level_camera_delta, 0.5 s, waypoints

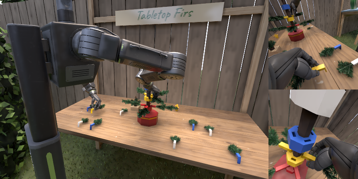R 122 336 935, -9 95 29, 95 -1 32, 18, tips 12 21 105, 20 51 105, 5 52 105, -8 36 47, -18 35 43. L -309 474 1055, -17 87 -47, -95 -2 30, 7, tips 11 -25 105, 21 -43 106, 5 -47 105, -8 -34 50, -18 -34 45. Base. Camera 541, 0 29 96, 100 0 0

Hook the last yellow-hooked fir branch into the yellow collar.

R525437455500492501529t500488500i500517500m500516500r500498507l501499506 L561443499505472501493t504480493i496509497m499507497r500499498l500499498 B500500500
